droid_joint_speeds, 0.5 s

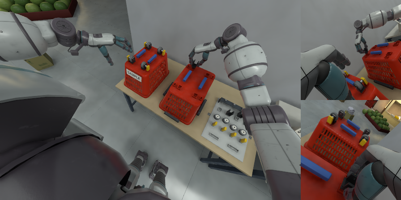R joints 67 14 -43 67 72 -82 -49, 792 17 296, -1 0 -100, 11 99 0, 28, tips 21 33 153, 29 81 154, 6 81 154. L joints 84 105 -89 123 141 -25 -63, 481 430 417, 31 -29 -91, -68 60 -42, 119, tips 21 14 152, 30 -130 154, 6 -130 154. Torso joints 553. Base. Camera 107 31 809, 43 23 -87, 47 -88 0

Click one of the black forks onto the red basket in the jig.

[-0.04, 0.01, 0.00, 0.02, -0.03, 0.06, -0.03, 0.89, 0.000, 0.000, 0.000, 0.000, 0.000, 0.000, 0.000, 0.000, 0.000, 0.00, 0.00, 0.00, 0.00, 0.00, 0.00, 0.00, 0.00, 0.000, 0.000, 0.000, 0.000, 0.000, 0.000, 0.000, 0.000, 0.000, 0.000, 0.000, 0.000, 0.000]
